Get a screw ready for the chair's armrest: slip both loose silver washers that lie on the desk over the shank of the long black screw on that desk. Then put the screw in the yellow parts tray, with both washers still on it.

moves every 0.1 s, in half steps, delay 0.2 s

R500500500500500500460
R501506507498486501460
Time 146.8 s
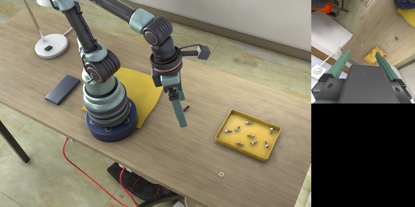C551 R497677382515598488499512599080

R502516519494466502460
R505528532491442505481
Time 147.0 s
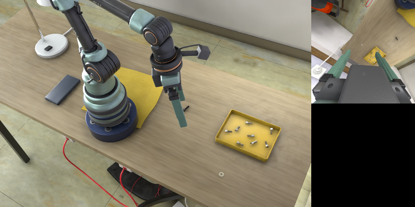C551 R497677382515598488499512599078

R503538543488420507500
R506544549485408507500
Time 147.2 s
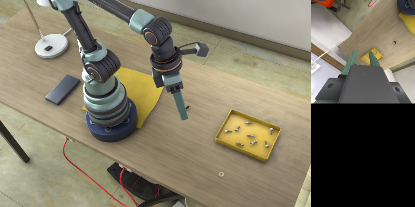C551 R497678383516598488488514598038

R507544551484406505500
R508544552484404505500
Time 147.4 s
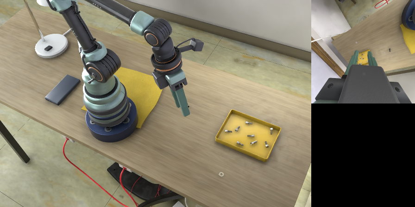C551 R497683389518598489453519586028

R507542553484406505500
R507542553485406507500
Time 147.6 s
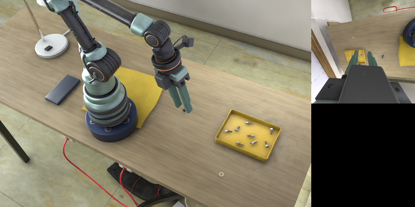C551 R498688394520597489426522563028

R507544553485406507500
R505544552487406510500
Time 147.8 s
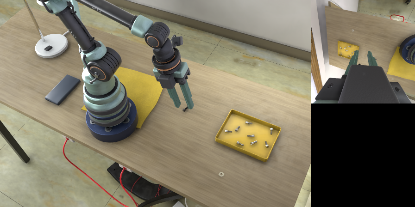C551 R498693400521597490408523532028

R502542552490408516500
R502542552492410519500
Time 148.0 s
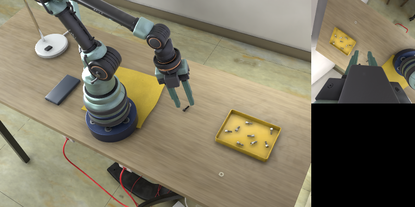C551 R499698405522597492402521497028

R501542550494410518500
R501542550494408515500
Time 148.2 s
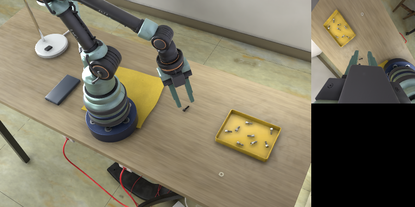C551 R499701409519598494405516472028

R501542550496408514500
R501544550496406511500
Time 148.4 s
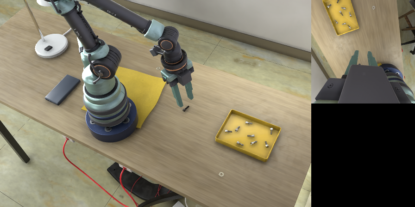C551 R499707415512599497424508435028

R503544549497406510500
R503544549496406508500
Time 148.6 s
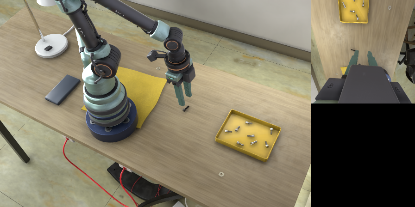C551 R499710419509600499443504418028

R502544547498406507500
R502548547498404504500
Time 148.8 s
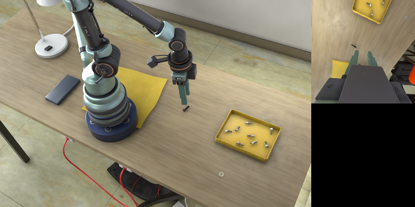C551 R500716426504600500483500401028

R504554548498404501500
R504558540498418501500
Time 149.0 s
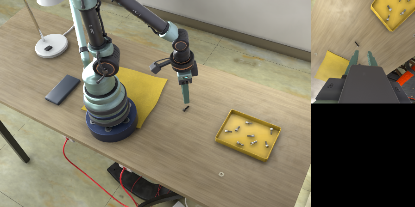C551 R500720429502600500510500400028

R502560529500438503500
R500556520498458501500
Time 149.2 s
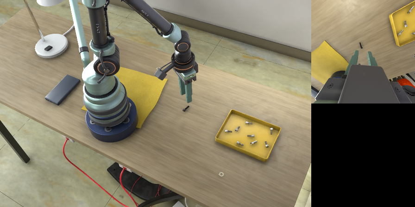C551 R500726435501600500544500410028

R500544513500476500500
R501528504500488500500
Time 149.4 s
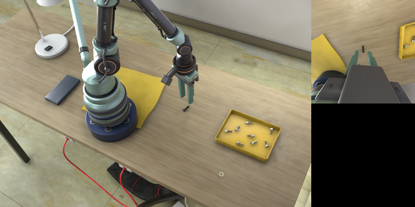C551 R500734438500600500567500426028

hold
R500502500
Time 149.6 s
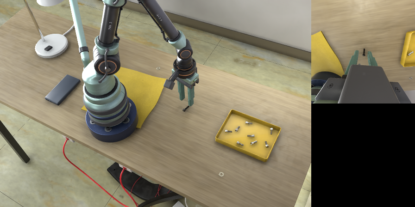C551 R500738440500600500572500431028

hold
R500498500500500500490
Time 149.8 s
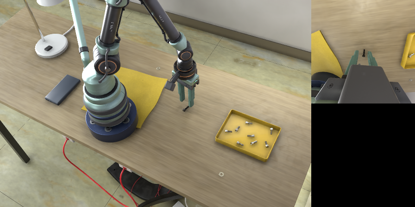C551 R500739440500600500573500432028

R500504497
R499512493
R498518491
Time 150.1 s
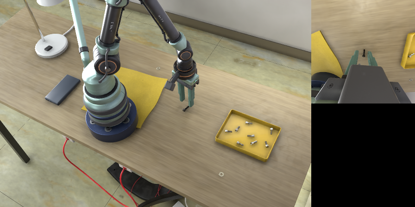C551 R500739440500600500573500432028

R497522492
R498522494
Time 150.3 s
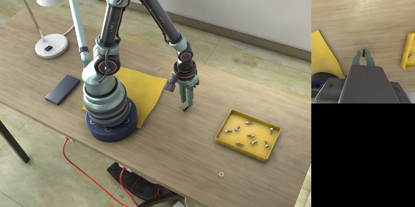C551 R500740439500600500573500432018

R500516497
R500508500
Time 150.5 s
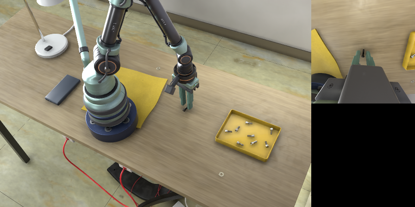C551 R500743438500600500573500432018

hold
hold
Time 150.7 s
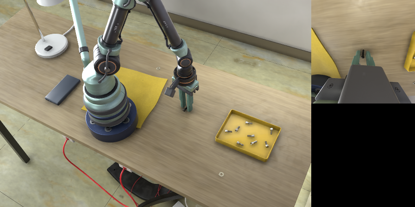C551 R500745438500600500573500432018

R500500500500500500482
hold
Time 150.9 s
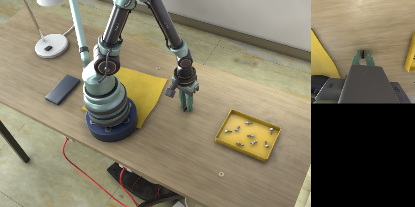C551 R500745438500600500573500432018

hold
hold
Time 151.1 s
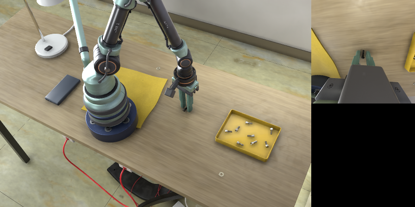C551 R500745438500600500573500432013

hold
hold
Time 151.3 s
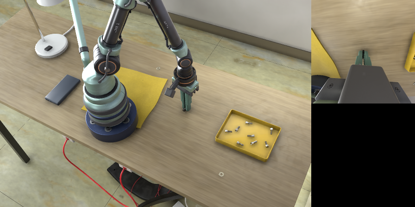C551 R500745438500600500573500432004

R500498500500506500500
R500494500500516500500
R500494500500542500500
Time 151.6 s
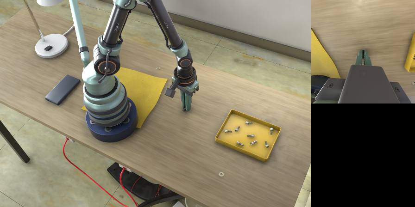C551 R500745438500600500573500431004

R500496500500568500500
R500500500500580500500
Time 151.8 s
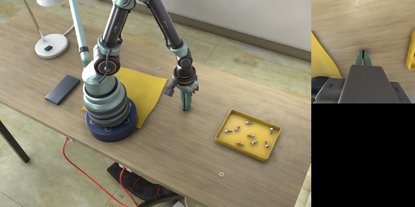C551 R500744438500600500566500425004

R500502500500574500500
R500504500500548500500
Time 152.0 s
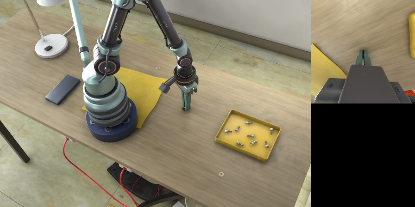C551 R500744438500600500550500413004

R500506500500524500500
hold
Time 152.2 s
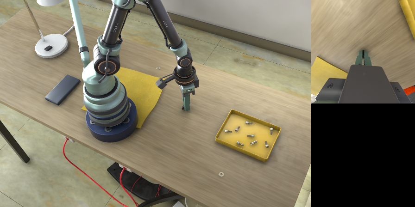C551 R500744438500600500524500403004

hold
hold
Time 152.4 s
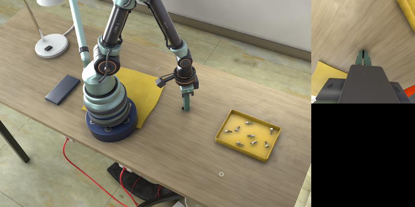C551 R500745438500600500513500401004

R500500500500500500514
hold
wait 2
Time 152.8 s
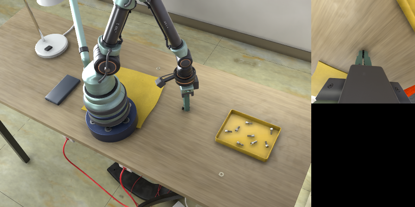C551 R500745438500600500513500401004

R500498500499500508500
R500496500496500521500
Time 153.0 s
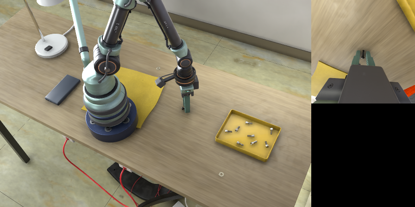C551 R500745438500600500513500401018

R498496501496500531500
R498496501496500534500
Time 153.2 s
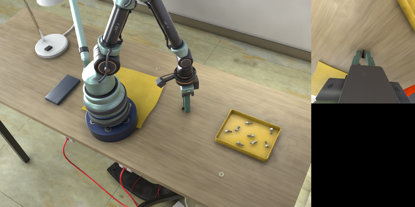C551 R500745438498600500513500401018

R500496500496500534500
R499496498496500534500
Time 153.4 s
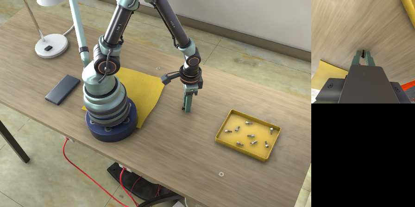C551 R500744438490599499513500401018

R499498498496500534500
R500498500496500534500
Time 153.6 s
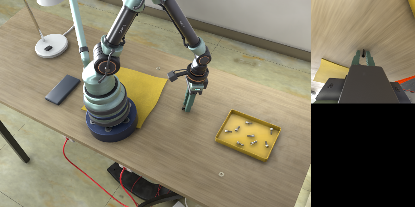C551 R500744438474596496513500401018

R500498500496500534500
R500496500496500534500
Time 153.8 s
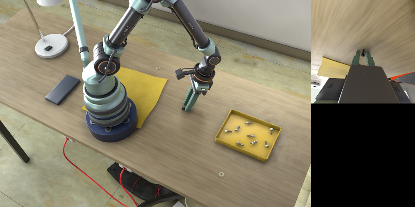C551 R499744438462592495513500401018

R500498500496500534500
R500498500494500535500
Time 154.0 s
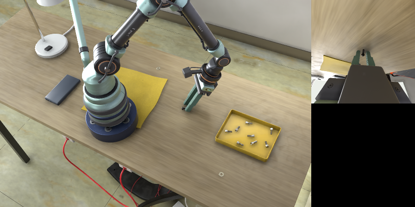C551 R500743438450587493513500401018

R500498500494500535500
R500498500496500534500
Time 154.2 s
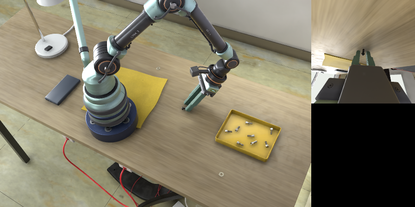C551 R500743438440579492513500401018

R500500500497500525500
R500502500
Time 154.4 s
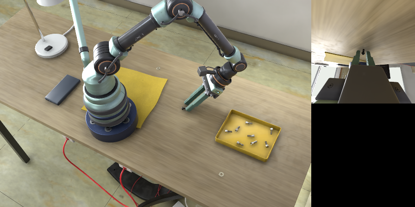C551 R500743438430571490513500401018

R500504500500500503500
R500506500
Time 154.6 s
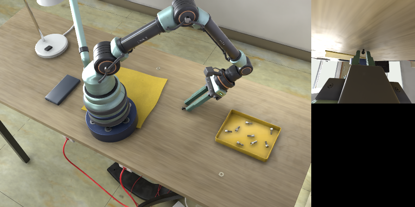C551 R500743438423563490513500401018

R500508500
R500506500
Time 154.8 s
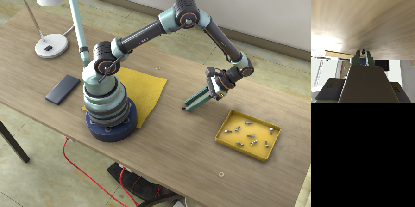C551 R500743438422562489513500401018

R500500500
hold
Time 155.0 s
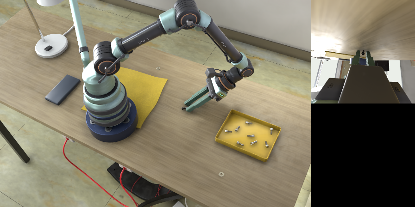C551 R500744438422561489513500401018

hold
hold
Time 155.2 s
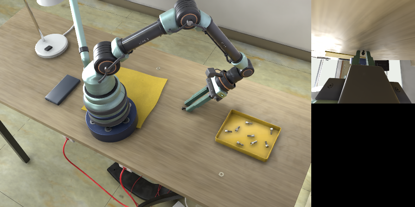C551 R500744438422561489513500401018

hold
hold
R500500500500500500482
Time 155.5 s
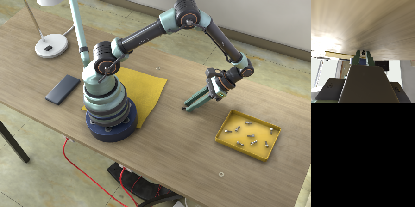C551 R500744438422562489513500401018

hold
hold
hold
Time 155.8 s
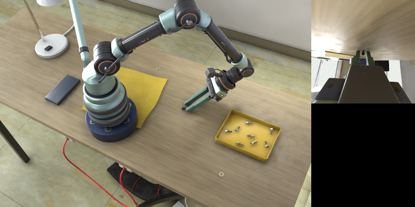C551 R500744438422562489513500401018

hold
hold
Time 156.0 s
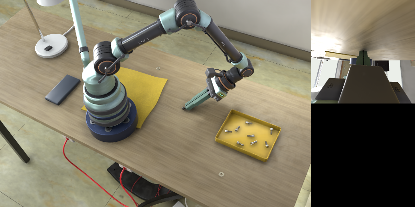C551 R500744438422562489513500401001

hold
R506486501502500486500
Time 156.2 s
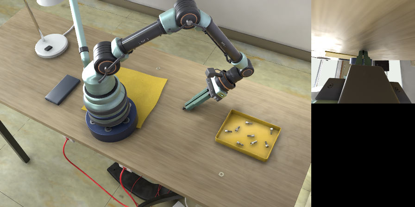C551 R500744438422562489513500401004

R517472502505500471500
R534470504507500457500
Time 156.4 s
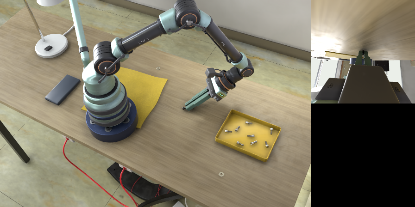C551 R500744438422562489513500401004

R548478506506500447500
R556486507507500441500
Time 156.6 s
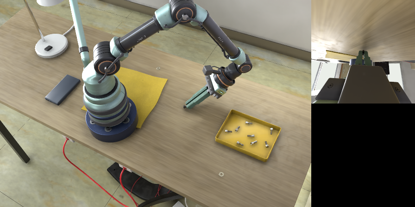C551 R501741438429570490513500401004

R556492507507500441500
R553494506507500441500
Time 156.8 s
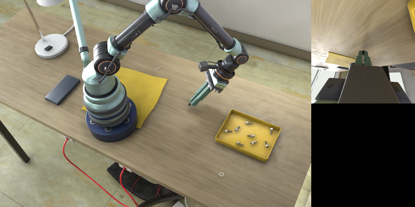C551 R506738439444583493513500401004

R551498506507500441500
R548500506509500440500
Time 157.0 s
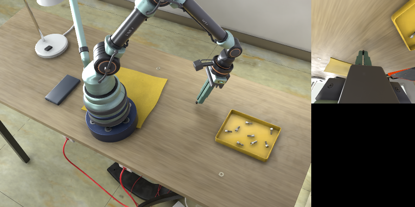C551 R512737439464593495513500401004

R548498506509500440500
R551498506509500440500
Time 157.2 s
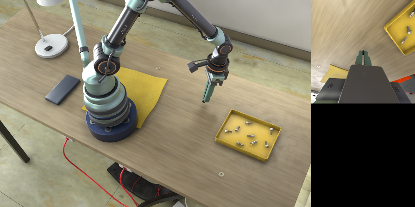C551 R518737440485599498513500401004

R553500506509500440500
R555500505507500438500
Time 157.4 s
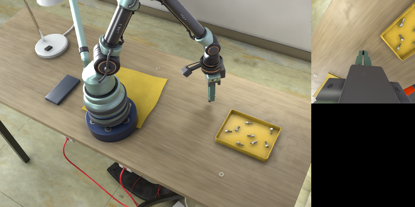C551 R521737440502600500513500401004

R553500506509500440500
R545504505506500449500
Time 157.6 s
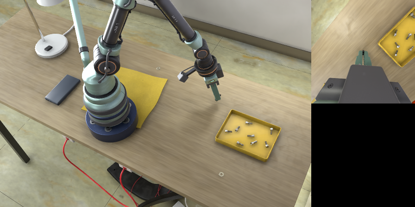C551 R527737441524597503513500401004

R534506504506500459500
R520512502504500469500
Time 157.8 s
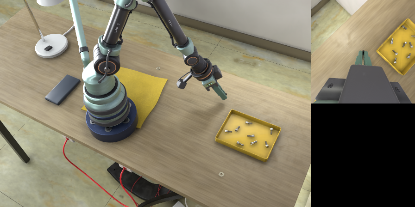C551 R534737442549587506513500401004

R508514501503500478500
R503510500
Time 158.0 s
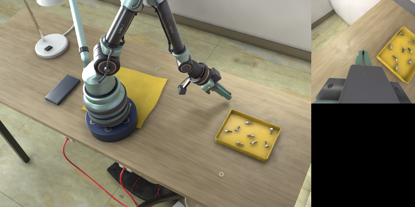C551 R537738442562578508513500401004

hold
hold
